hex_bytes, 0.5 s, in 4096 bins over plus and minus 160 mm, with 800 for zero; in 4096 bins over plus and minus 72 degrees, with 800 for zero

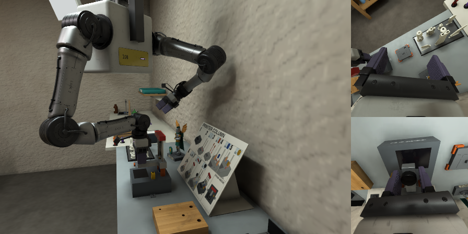R -159 365 938, 0 100 0, -36 0 93, 41. L -80 182 1272, -76 64 -5, 25 37 89, 94. Camera 505, 0 18 98, 100 0 0

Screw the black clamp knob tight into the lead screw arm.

7FD7F67FF7FF7FC1668F4800800800800800800000
